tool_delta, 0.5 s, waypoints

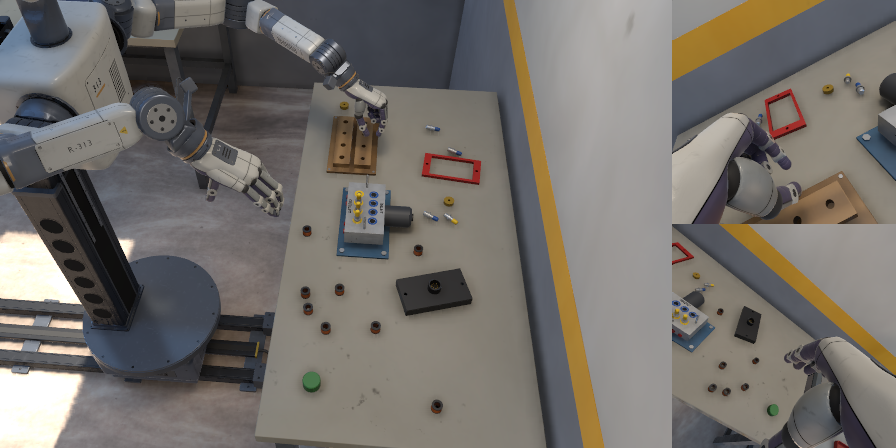R -159 772 692, 0 100 0, 100 0 -8, 96, tips 15 -12 123, 21 106 124, 4 106 125, -13 107 122, -28 104 102. L 98 1048 1173, 8 96 -28, -99 12 12, 6, tips 15 -31 124, 16 -62 125, 7 -43 74, -10 -40 66, -22 -39 60. Base. Camera 1144, 0 77 63, 100 0 0

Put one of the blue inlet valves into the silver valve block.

R500500500 L338492499480474553500t500500500i500500500m500500500r500500500l501500499
